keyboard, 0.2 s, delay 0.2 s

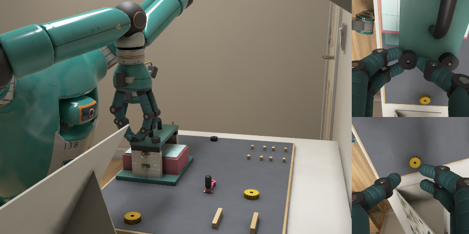R -96 275 886, 0 100 0, 86 0 -51, 24, tips 0 -21 146, 12 20 146, -12 20 147. L -111 344 1064, 1 100 0, 97 -1 -26, 15, tips 0 15 145, 12 -18 146, -12 -15 146. Base. Camera 1285, -1 27 96, 100 2 0

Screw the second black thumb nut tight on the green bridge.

L> e24 x15
